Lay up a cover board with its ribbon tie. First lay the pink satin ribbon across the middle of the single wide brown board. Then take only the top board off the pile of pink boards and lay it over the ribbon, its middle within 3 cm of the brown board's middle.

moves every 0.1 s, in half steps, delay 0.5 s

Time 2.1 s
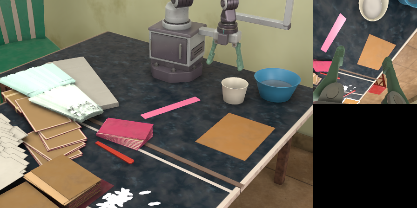C529 R560656597500600501586501449100

hold
R494504501500498500500
R483508502500492500491
R465518502500484500500
R446528499500474500493
R435534501500468500500
R428538503500466500493
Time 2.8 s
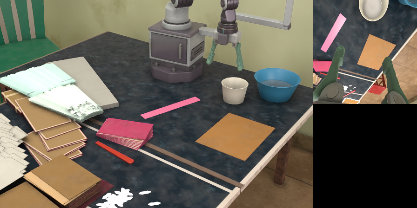C529 R560656597500600501586501450100

R427538504499466502500
R426538501499464502493
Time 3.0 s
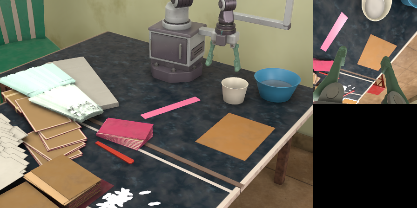C529 R558657597500600501588501453091

R426538501499464502500
R428538503499466502493
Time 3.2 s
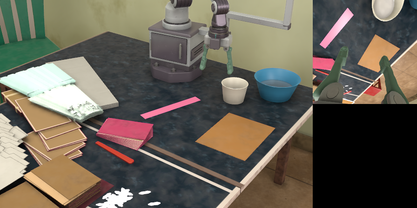C529 R551660597500600501593500463084

R427538504502464501500
R425538503502464501493
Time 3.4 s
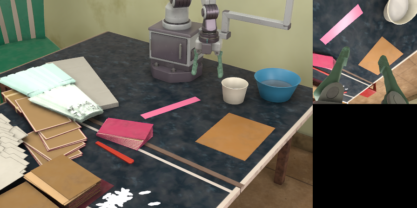C529 R543664597500600501597500475077

R425538503499464502500
R428538503499464502493
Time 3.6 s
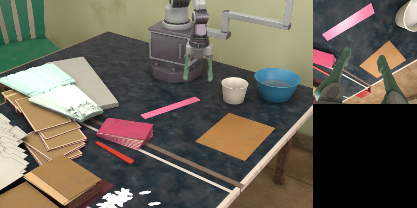C529 R535669597500600500599500488070

R428538503499466502500
R425540503499466502493
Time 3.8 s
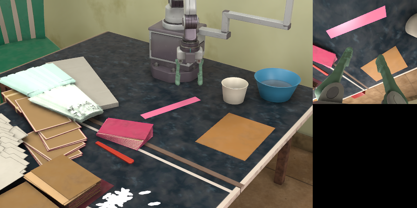C529 R528673598500600500600500501064

R428546503499464502500
R439550502499464502500
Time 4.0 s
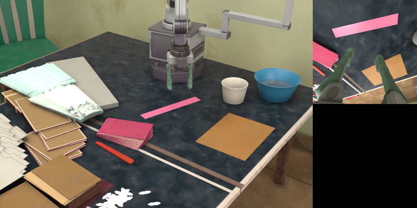C529 R519677598500600501599500514057

R453554500502474501500
R467556502502486501500
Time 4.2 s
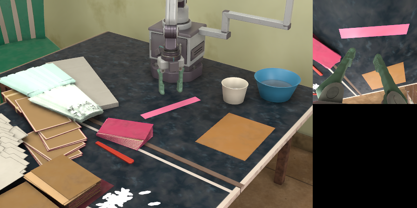C529 R512681599500600500596500528050

R482550500
R493536499
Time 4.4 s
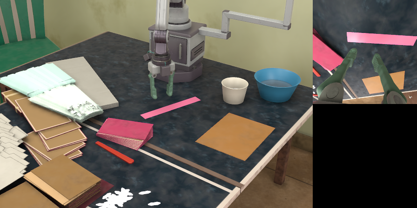C529 R503686599500600500592500540043

R499520502
R500508500
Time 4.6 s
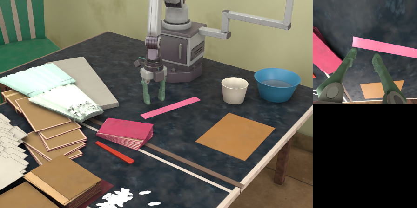C529 R497691599501600500586500551043

hold
hold
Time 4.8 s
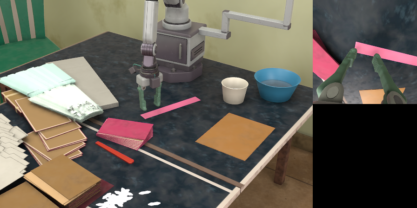C529 R495698599500600501584499554043

hold
R502502501
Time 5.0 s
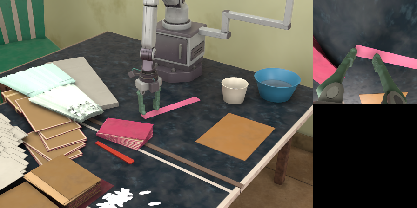C529 R494701599500600500584500554043

R503504505
R505508507
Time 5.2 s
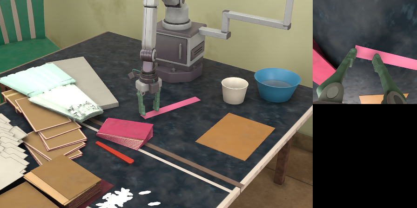C529 R494701599500600500584500554043

R503510503
R502512501
R500512500
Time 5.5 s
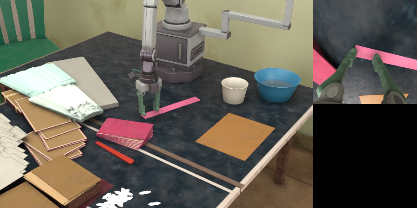C529 R494701599500600500584500554043

R500512500
R500500500
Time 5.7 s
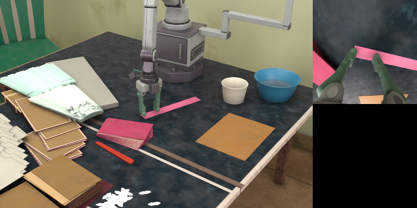C529 R494702600500600500584500554043

hold
hold
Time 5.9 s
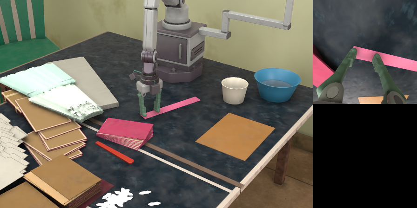C529 R495703600500600500584500554043

hold
hold
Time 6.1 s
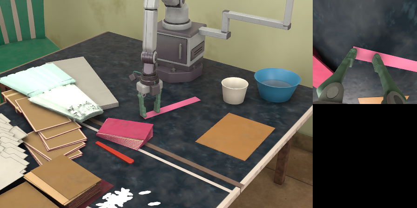C529 R495704600500600500584500554043

hold
R500504500
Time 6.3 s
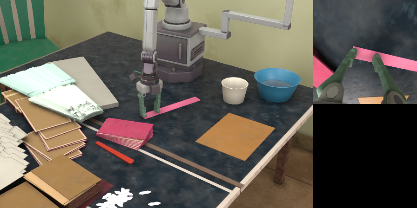C529 R495703600500600500584500554043

R500506500500500500490
R500506500500500500490
R500504500499500502490
R500504500499500502490
R500504500500500500490
